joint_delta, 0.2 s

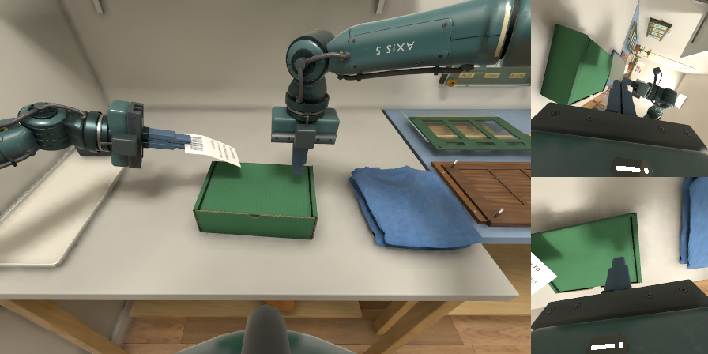R joints 117 18 -118 87 -62 73 61, 490 -64 122, 1 1 -100, -3 -100 -1, 0. L joints 80 64 -85 98 -27 43 18, 510 159 170, 24 -92 -30, 14 -27 95, 0. Torso joints 281. Base. Head 0 42. Camera 113 0 436, 74 0 -67, 0 -100 0

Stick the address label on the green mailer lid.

R500500500500500500500501 L464420521461520553433504 B500500500
